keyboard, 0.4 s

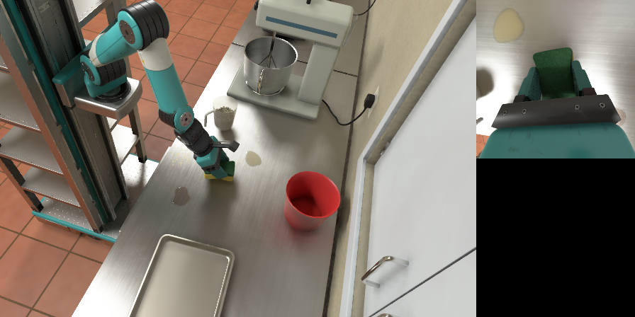R 30 896 666, 55 83 -4, -7 0 -100, 53. Camera 942, 7 78 62, 100 -9 0

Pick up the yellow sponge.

> d55 r26 w37 q1 x2
